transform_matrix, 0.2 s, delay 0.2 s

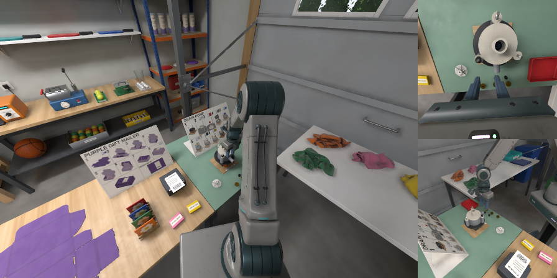R 535 -95 177, 1 0 -100, 48 -88 0, 32. Base. Camera 5 135 821, 72 -13 -68, -18 -98 0
matrix: 0.878 0.479 0.006 0.535 0.479 -0.878 0.001 -0.095 0.006 0.002 -1.000 0.177; gripper: 0.032
base: 0.000 0.000 0.000

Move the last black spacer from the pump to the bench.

matrix: 0.878 0.479 0.004 0.563 0.479 -0.878 0.003 -0.060 0.005 -0.001 -1.000 0.173
